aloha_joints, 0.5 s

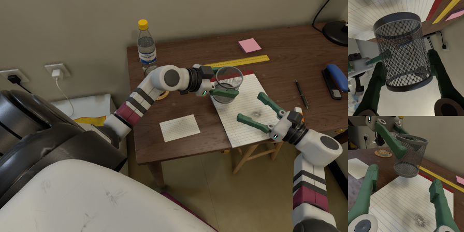R joints 29 2 44 -87 72 -107, 507 22 98, 19 98 -12, 98 -19 -1, 100. L joints 10 17 93 -117 49 129, 524 125 130, 72 -58 -38, 64 76 4, 80. Torso joints 733. Camera 105 38 604, 41 28 -87, 57 -82 0
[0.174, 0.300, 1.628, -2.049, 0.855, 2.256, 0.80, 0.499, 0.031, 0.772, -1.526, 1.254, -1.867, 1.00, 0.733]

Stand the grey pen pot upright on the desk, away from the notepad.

[0.128, 0.154, 1.471, -1.674, 0.513, 1.736, 0.69, 0.499, 0.031, 0.773, -1.526, 1.254, -1.867, 1.00, 0.733]
